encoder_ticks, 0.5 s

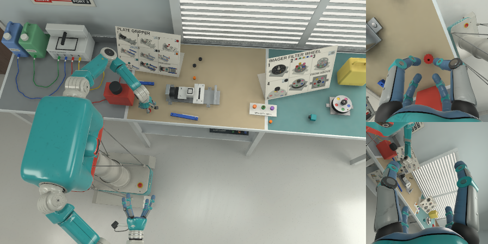R joints 40 42 9 97 128 -89 28, 420 -233 532, -10 99 -7, 92 12 36, 126, tips 0 -73 123, 72 0 123, 0 72 123, -72 0 123. L joints 7 61 -34 120 -128 84 -30, 300 364 67, 1 0 -100, 26 -97 0, 37, tips 0 25 123, 25 0 123, 0 -25 123, -25 0 123. Torso joints 618. Base. Camera 694 -318 1814, -9 32 -94, 99 10 -6
2507,2526,2150,3150,3509,1036,2368,126,0,-73,123,72,0,123,0,72,123,-72,0,123,2133,2743,1662,3413,590,3008,1703,37,0,25,123,25,0,123,0,-25,123,-25,0,123,618,0,0,2048

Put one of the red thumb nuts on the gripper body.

2507,2526,2150,3150,3509,1036,2368,126,0,-73,123,72,0,123,0,72,123,-72,0,123,2119,2703,1621,3349,536,2955,1684,37,0,26,123,26,0,123,0,-25,123,-26,0,123,618,0,0,2048
